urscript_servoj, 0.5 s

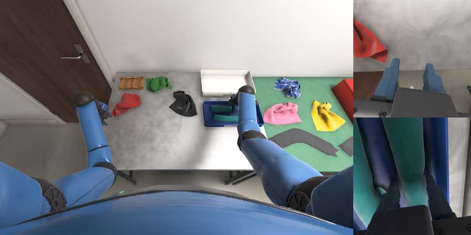R joints 14 32 49 3 -69 -105, 641 -346 26, 21 0 -98, 98 0 21, 44. L joints 23 14 93 4 -99 -130, 516 381 111, 15 -1 -99, -94 32 -14, 40. Torso joints 806. Base. Head 0 60. Camera 97 0 865, 50 0 -87, 0 -100 0
servoj([0.2500, 0.5542, 0.8599, 0.0583, -1.2107, -1.8344]) # right
rq_move(137) # right
servoj([0.3928, 0.2390, 1.6216, 0.0623, -1.7266, -2.2750]) # left
rq_move(147) # left
set_torso([0.806])
set_base([0.000, 0.000, 0.0000])
set_head([-0.0009, 1.0503])

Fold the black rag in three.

servoj([0.2515, 0.5201, 0.9895, 0.0571, -1.3059, -1.8303]) # right
servoj([0.3720, 0.2325, 1.6312, 0.0531, -1.7262, -2.2699]) # left
set_base([0.000, 0.000, 0.0003])
